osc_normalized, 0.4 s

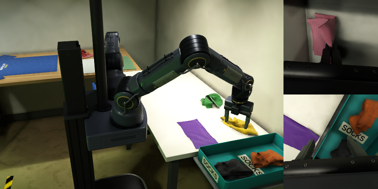R 541 -304 952, 14 10 -98, 57 -82 1, 79. L 133 646 656, 0 44 -90, 0 -90 -44, 3. Base. Camera -147 -1109 1568, 25 86 -44, 96 -28 1

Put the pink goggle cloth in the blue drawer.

[0.000, 0.000, 0.000, 0.000, 0.000, 0.000, -0.44, -0.002, -0.188, -0.148, 0.161, 0.007, 0.000, 0.90, 0.000, 0.000, 0.000]
